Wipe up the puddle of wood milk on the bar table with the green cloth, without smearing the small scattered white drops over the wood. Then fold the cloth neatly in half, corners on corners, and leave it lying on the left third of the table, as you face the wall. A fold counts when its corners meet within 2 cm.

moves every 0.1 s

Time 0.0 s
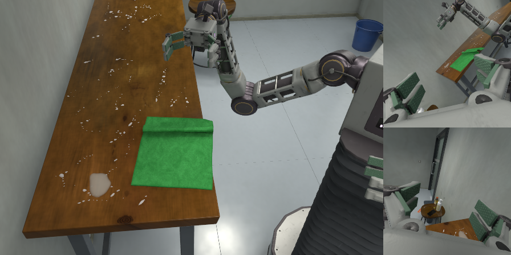C543 R497614441466510406406502534112e554700508 L602652373411506544543537582112e722723349

R502498500 L502499500
R501501499502500500500
R501507498504499499495
R500516495508499498500
R498525492513498498495
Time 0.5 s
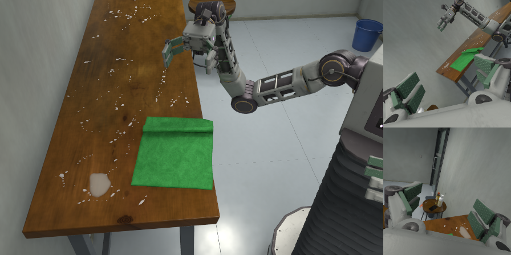C543 R496620440468519407406501533105e554700510 L602652373411507544543537582112e722723349

R496531491516497497500
R496534490518497497496
R497535490519497497500
R497535490518497496495
R496535490518498496500
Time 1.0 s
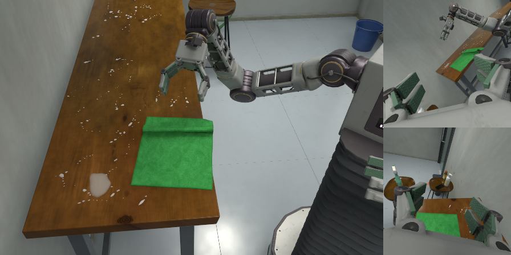C543 R493640434476551417404498527095e553693517 L602652373411507544543537582112e722723349

R496534490518498497496
R497534490518497497500
R497534490518497497496e492478507
R497534490518497497500
R496534490518497496496
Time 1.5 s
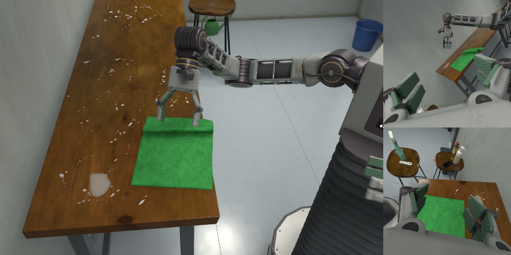C543 R490660428484578439402496521085e549681523 L602652373411507544543537582112e722723349

R497530491516498497500
R498524494513498498500
R499521495511498498500
R498520495511498498496e491489489
R498520495511498498500e490502480
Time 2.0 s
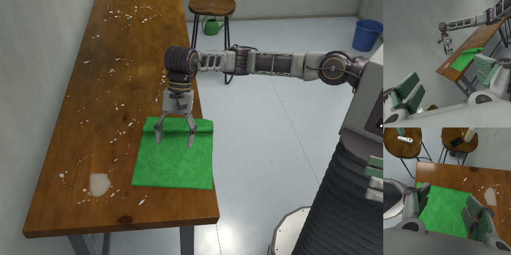C543 R487674424491591460401497516080e544667522 L602652373411507544543537582112e722723349

R499520494511498498500e490508476
R498522493512498498495
R497527491514498498500
R497531490516498498497
R498532490517497497500e490502466
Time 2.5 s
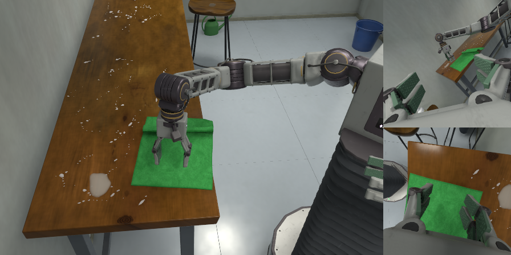C543 R485690419497599485401499511072e539672507 L602652373410507544543537582112e722723349

R498527491515497497500e491496471
R498519495511499499500e494497479
R500512498507499500500e497499486 L502498501
hold
R502499500
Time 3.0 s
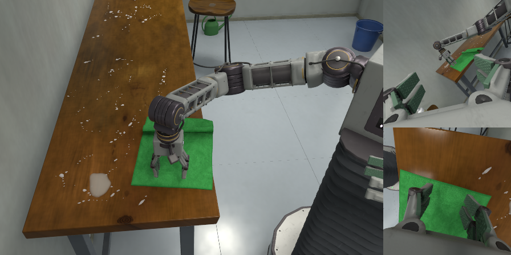C543 R483698417500600500400500508072e536670498 L602652373411507544543537582112e722722349

hold
R502498500500500500497
R501499500500500500497
R501504501
R502510502e499496503
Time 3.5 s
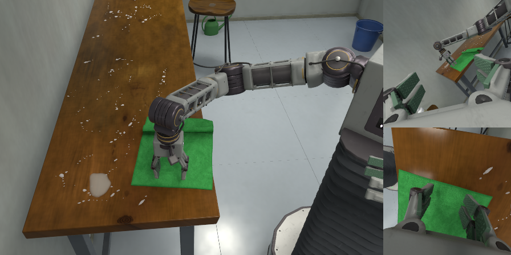C543 R483700417500600500400500508069e536671498 L601652373411507544543537582112e722722349

R502516503e500496506
R502518503e501500505
R502517502
R501513501
R502509500
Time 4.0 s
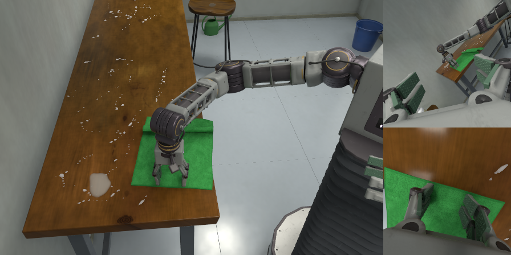C543 R483709418500600500400500508069e537670502 L602652373411507544543537582112e722722349

R502505500
hold
hold
R501503500501500499488
R502501500500500499490
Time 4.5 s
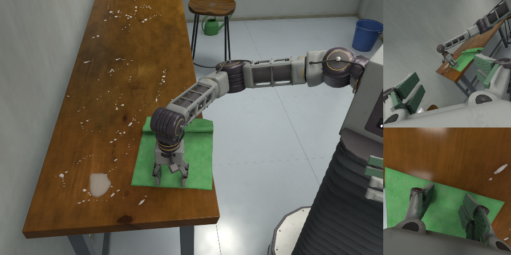C543 R483709418500600500400500508062e537670502 L602652373411507544543537582112e721722349

R502500500500500500490
R502501501501500500490
R502500501501500500490
R502501501500500500490
R502501501500500500490
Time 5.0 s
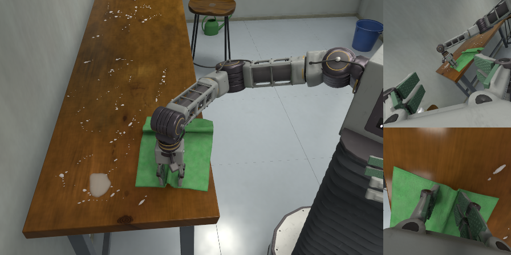C543 R483708418499600500400499508042e537670502 L602652373411507544543537582112e722722349

R502501501500500499490
hold
hold
R502502500501500500500
hold
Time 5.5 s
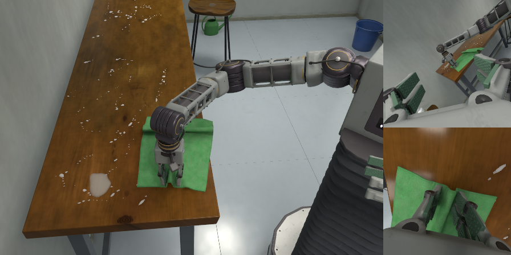C543 R483708418500600500400500508035e537670502 L602652373411507544543537582112e722722349

hold
R502501500
R502496500
R502491500500500500521
R502491500
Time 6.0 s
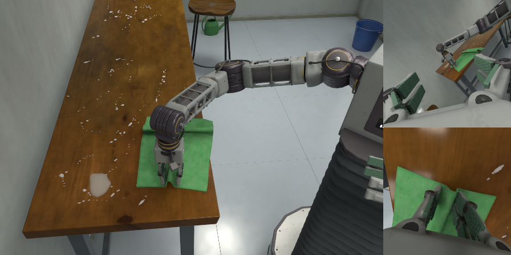C543 R483706418500600500400500508037e537670502 L601652373411507544543537582112e722722349

hold
hold
R501498501500500500523
R502499500
R503500500500500500530
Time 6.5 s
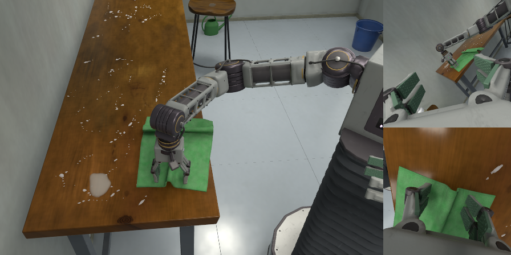C543 R484706418500600500400500508081e537669502 L601652373411507544543537582112e722722349

R503503500
R502506501
R501507500
R501507500
R502506500
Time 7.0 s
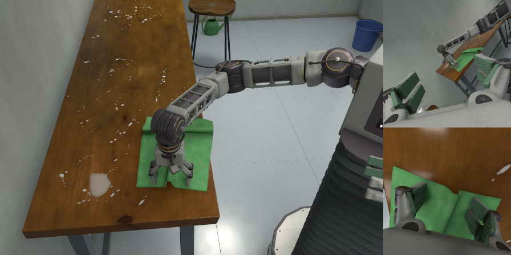C543 R484710418500600500400500508094e537670502 L601652373411507544543537582112e722722349

R502504501500500500486
R501501501
R501501500500500500490
R502502500500500500490
R502500500501500499490
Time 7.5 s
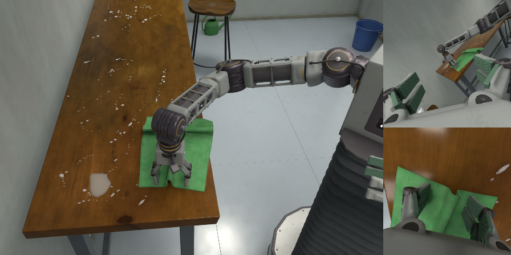C543 R484709418499600499400500508078e537670502 L602652373411507544543537582112e722722349

R501499500501500499490
R502500500500500500490
R502499500500500500490
R502500501500500500490
R502500500500500500490
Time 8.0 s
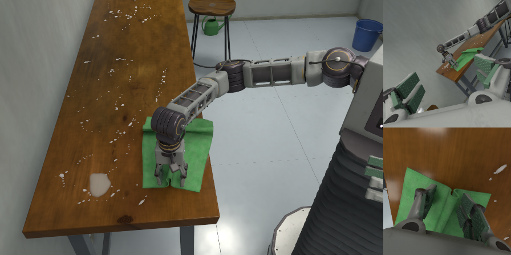C543 R484708418499600499400499509055e537670502 L602652373411507544543537582112e722722349

R502501500501500500490
R502502500501500500490
R502502501500500499490
hold
R501503501500500500497
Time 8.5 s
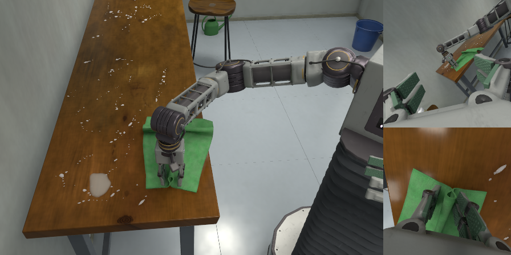C543 R484708418500600499400500509038e537670502 L602652373411507544543537582112e722722349

hold
hold
hold
hold
hold
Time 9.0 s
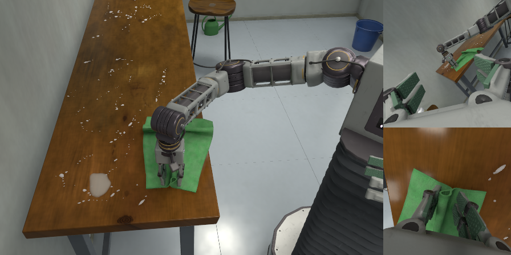C543 R484708418500600499400500509038e537670502 L602652373411507544543537582112e721722349

hold
R502502501501500500490
R502502501501500500490
R502502500501500500490
R502502500500500499495
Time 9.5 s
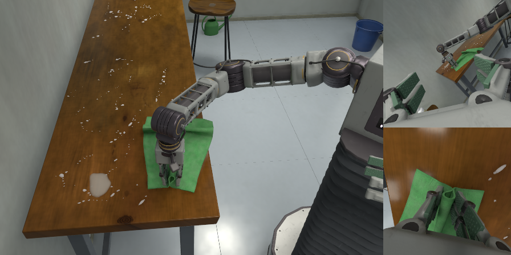C543 R484708418500600500400500509028e537670502 L602652373411507544543537582112e721722349

hold
hold
R502502500501500500490
R502502500501500500490
R502502501500500500494
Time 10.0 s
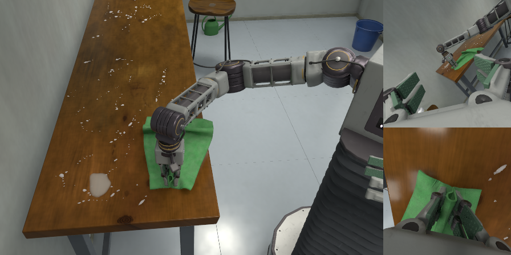C543 R484708418500600500400500509014e537670502 L602652373411507544543537582112e722722349

R502502501
hold
R502502501501500500494
R502502501501500500494
R502502500
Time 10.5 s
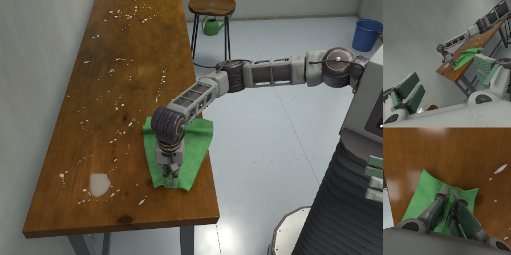C543 R484708418500600500400500509005e537670502 L602652373411507544543537582112e722722349

hold
hold
hold
hold
hold
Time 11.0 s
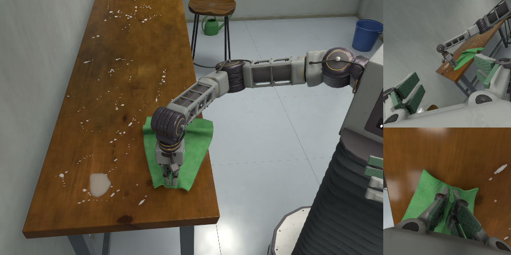C543 R484708418500600500400500509005e537670502 L602652373411507544543537582112e722722349

hold
hold
hold
hold
hold
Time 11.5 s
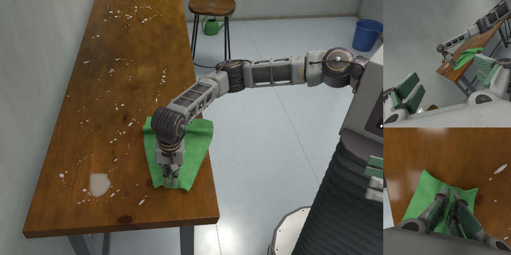C543 R484708418500600500400500509005e537670502 L602652373411507544543537582112e722722349

hold
hold
hold
hold
hold
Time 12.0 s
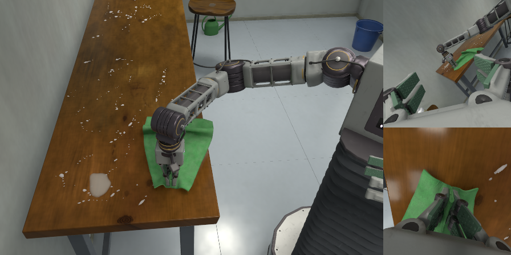C543 R484708418500600500400500509005e537670502 L602652373411507544543537582112e722722349

hold
hold
hold
hold
hold
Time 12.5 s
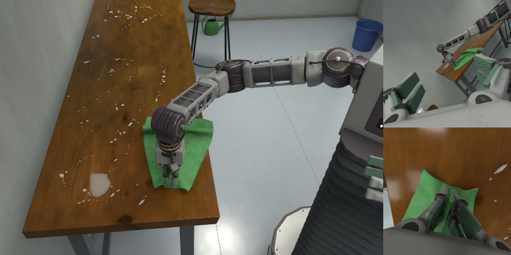C543 R484708418500600500400500509005e537670502 L602652373411507544543537582112e722722349

hold
hold
hold
hold
hold
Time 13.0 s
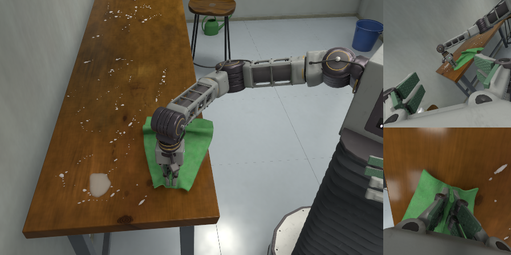C543 R484708418500600500400500509005e537670502 L602652373411507544543537582112e722722349

hold
hold
hold
hold
hold
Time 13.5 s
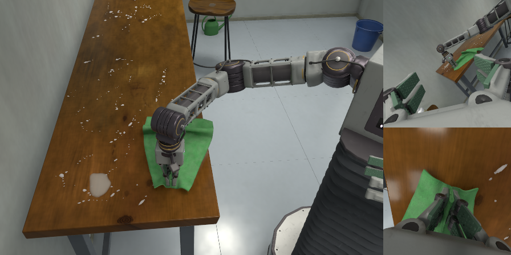C543 R484708418500600500400500509005e537670502 L602652373411507544543537582112e722722349

hold
hold
hold
hold
hold
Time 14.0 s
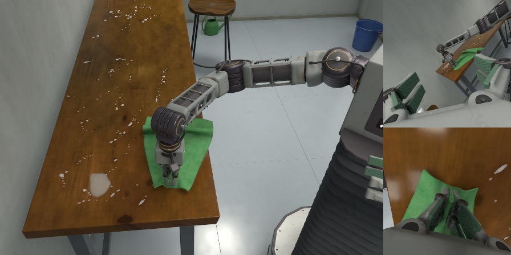C543 R484708418500600500400500509005e537670502 L602652373411507544543537582112e722722349

hold
hold
hold
hold
hold
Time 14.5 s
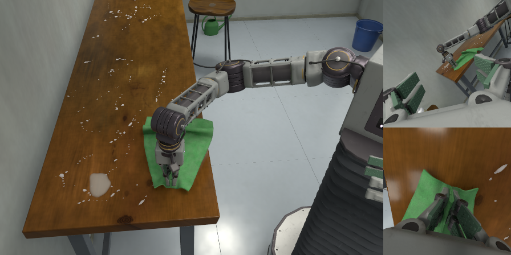C543 R484708418500600500400500509005e537670502 L602652373411507544543537582112e722722349

hold
hold
hold
hold
hold
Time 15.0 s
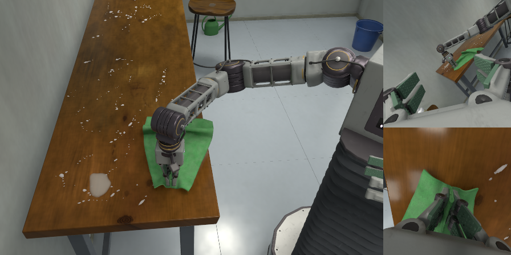C543 R484708418500600500400500509005e537670502 L602652373411507544543537582112e722722349

hold
hold
hold
R502503500
hold
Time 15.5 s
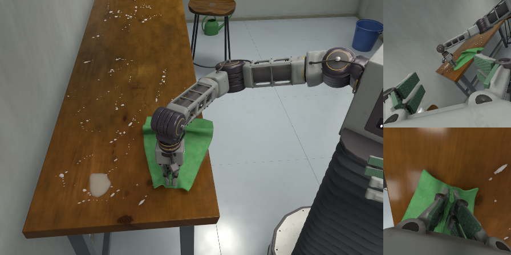C543 R484708418500600500400500509005e537670502 L602652373411507544543537582112e722722349

hold
R502500501499501500500
R502497501499501501500
R502491502498502502500
R502485504497503503500
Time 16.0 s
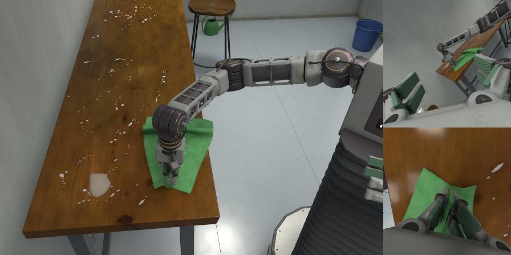C543 R484706419497600498401498511005e537669504 L601652373411507544543537582112e722722349

R502478506495505504500
R502473506494506505500
R502469508493507506500
R502466510492508507500
R501463512491509507500
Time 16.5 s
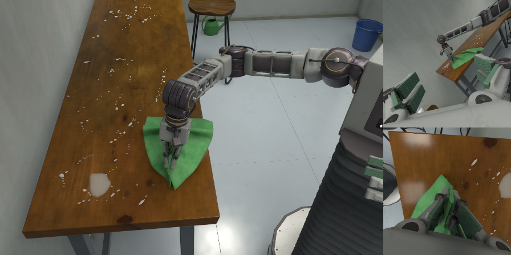C543 R484691423485598486404489525005e540662515 L602652373411507544543537582112e722722349

R501461513490509508500
R502460515490509509500
R502459516489510509500
R502458517489511509500
R502458517489511509500
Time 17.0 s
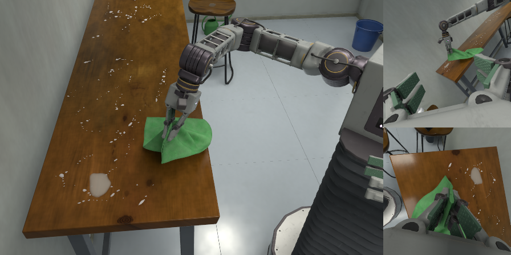C543 R484670432465589472413480546005e549645533 L602652373411507544543537582112e722722349

R501459516489510509500
R500459516489510509500
R499459515489511509500
R498459513489511510500
R496461511489511510500
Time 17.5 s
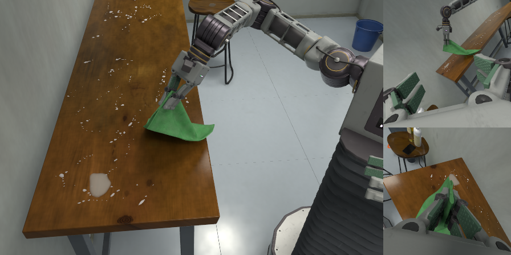C543 R483648439443574464429477567005e563629545 L602652373411507544543537582112e722722349

R495462510489510509500
R494462508489510509500
R493462507489511510500
R492463507489511510500e502501502
R492464506489511510500
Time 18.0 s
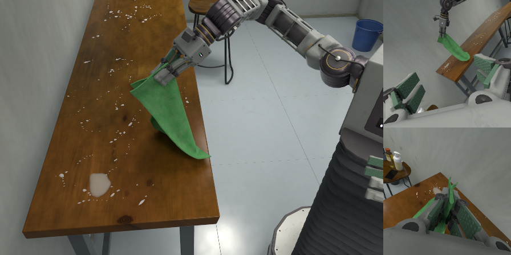C543 R478628444424555464448482584005e568626549 L602652373411507544543537582112e722722349

R489466505490510509500
R487471504491508508500
R483476502492507507500
R480480500493505507500
R476484498494503506500
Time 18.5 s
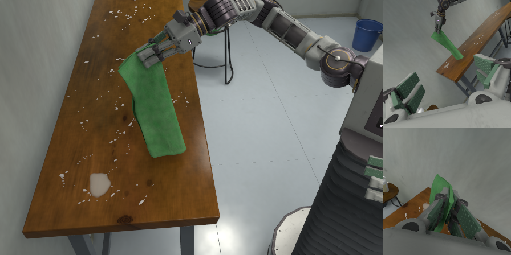C543 R468615445413538468461490592005e565628546 L601652373411507544543537582112e722722349

R473489497495502504500
R470494495496501503500
R468497493496500503500
R467499493497499503500
R467499493497499503500
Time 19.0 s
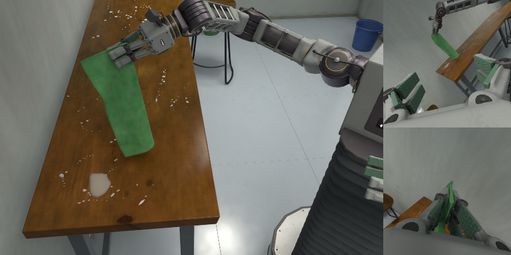C543 R450613442412532465462495592005e553638538 L601652373411507544543537582112e722722349

R467499493497499503500
R467498493497499503500
R467498493497499503500
R468498492497499503500
R471498493497499503500
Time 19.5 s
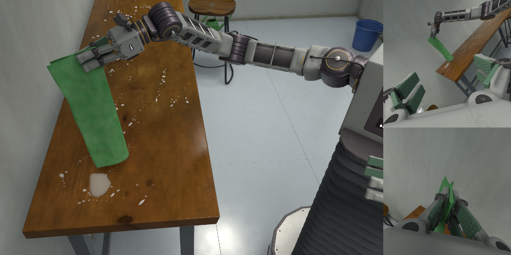C543 R430614438411526462460498592005e541654521 L601652373411507544543537582112e722722349

R475498494498499503500
R481497495498500502500
R486497497498500502500
R490496498
R494497499
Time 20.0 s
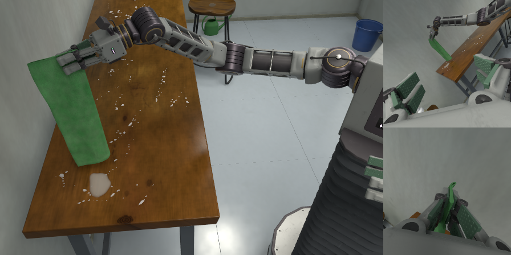C543 R420614436411523460459500591005e537658510 L602652373411507544543537582112e722722349

R498497500
hold
hold
hold
hold
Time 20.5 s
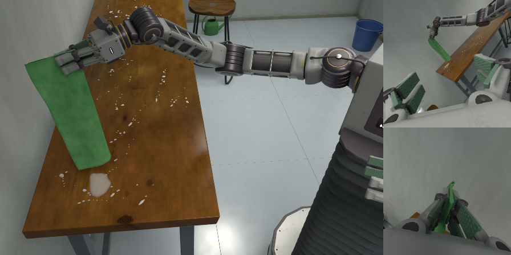C543 R419614436411523460459500591005e537658509 L602652373411507544543537582112e722722349

hold
R504496501
hold
hold
R503497500
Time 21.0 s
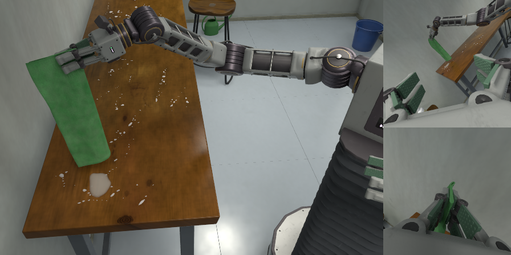C543 R420613436411523460459500591005e537658509 L602652373411507544543537582112e722722349

hold
hold
hold
hold
hold
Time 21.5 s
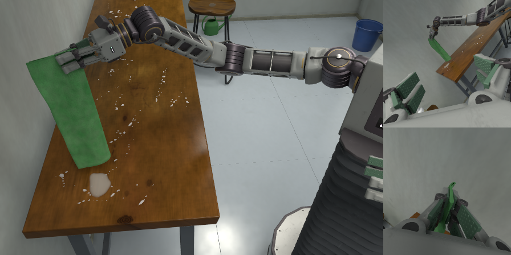C543 R420613436411523460459500591005e537658509 L601652373411507544543537582112e722722349

hold
hold
hold
hold
hold
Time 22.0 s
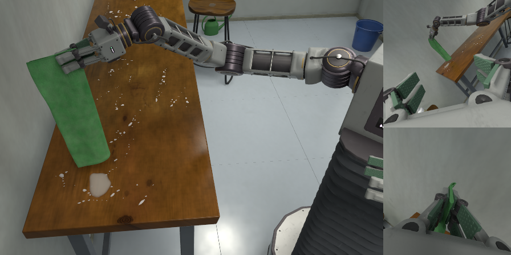C543 R420613436411523460459500591005e537658509 L601652373411507544543537582112e722722349

hold
hold
hold
hold
hold
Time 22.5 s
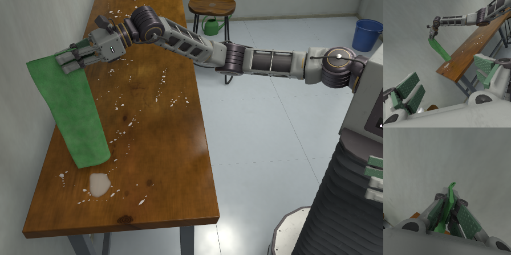C543 R420613436411523460459500591005e537658509 L601652373411507544543537582112e722722349

R503501499
R504505496501500501500
R505509493502500501500
R507513490502500501500
R509518487503500501500
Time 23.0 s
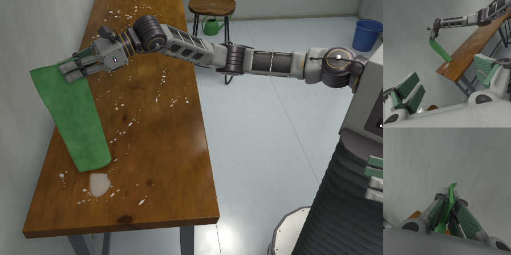C543 R422619432411523461459497591005e537659511 L601652373411507544543537582112e722722349

R510522484505500501500
R511525482505500501500
R512526480505500502500
R512527478506499502500
R513527477506499502500
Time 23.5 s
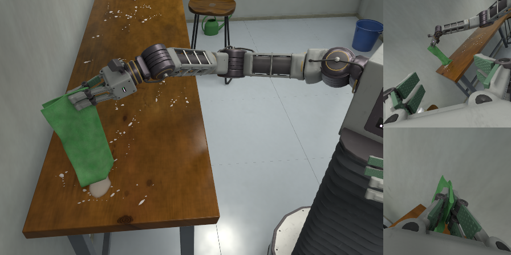C543 R427635421410524463459486590005e538663511 L602652373411507544543537582112e722722349

R513527477506500502500
R513527476506500503500
R513527476506500503500
R513527477506500502500
R513527477506499502500
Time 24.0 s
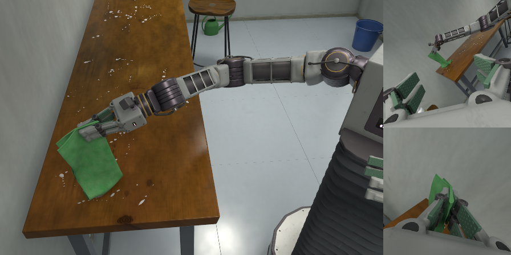C543 R432651408409524466460474588005e538669507 L601652373411507544543537582112e722722349

R513525477506499503500e499510488
R510517483504500502500e497500491
R507508490502500501500e497491498
R505505494502500501500e496484500
R505505495e496482500
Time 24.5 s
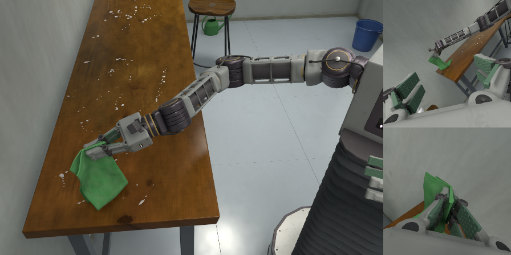C543 R436659400409524467461467586005e537667505 L602652373411507544543537582112e722722349

R505506495501500500500e496482499
R505506494502499500500e496483497
R504506494502499501500e497483498
R504505494501500501500e497481497
R505505495502500500500e497481496
